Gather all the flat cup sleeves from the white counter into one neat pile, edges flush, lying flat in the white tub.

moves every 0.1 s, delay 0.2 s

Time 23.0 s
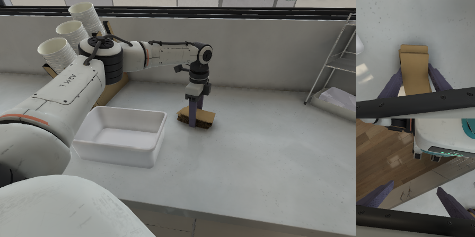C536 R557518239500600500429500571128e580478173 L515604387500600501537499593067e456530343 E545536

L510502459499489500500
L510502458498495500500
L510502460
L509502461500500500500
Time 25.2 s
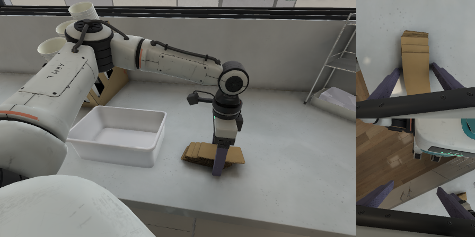C536 R557518239500600500429500571128e580478173 L527604337500600500515500599095e453522342 E545536

L501467501
L500458500e497482495
L500452500e498480494
L500455500e500483494
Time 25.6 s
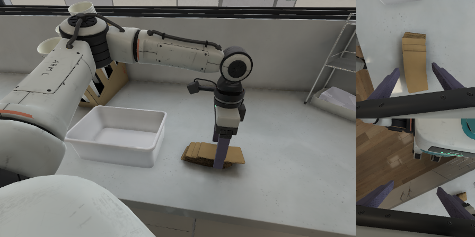C536 R557518239500600500429500571128e579478173 L527595337500600500515500599095e452519341 E545536

L500464500e501486494
L500475501
L500484500
L500493500
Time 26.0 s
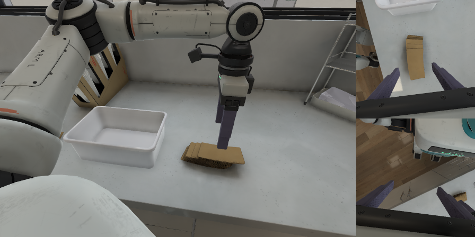C536 R557518239500600500429500571128e580478173 L527576337500600500515500599095e452512338 E545536

L500498500
hold
hold
B500500503
B500500513
